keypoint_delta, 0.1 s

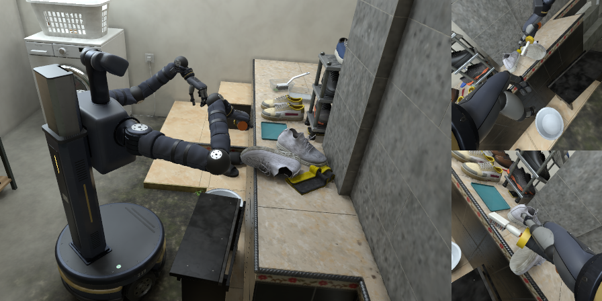R 117 732 1351, 20 98 5, 91 -20 37, 0, tips 65 96 79, 22 52 89, 5 48 84, -12 45 78, -29 47 70. L -101 708 1588, 6 98 -19, -88 14 45, 34, tips 15 -22 124, 24 -71 126, 7 -71 125, -10 -40 66, -21 -39 60. Base. Camera 1564, 3 53 85, 100 -6 0

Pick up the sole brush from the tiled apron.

R500499500t499499501i500498496m500500496r500500496l500500500 L500500500504499498496500502t500499500i500500500r500500499l500500500 B505500506
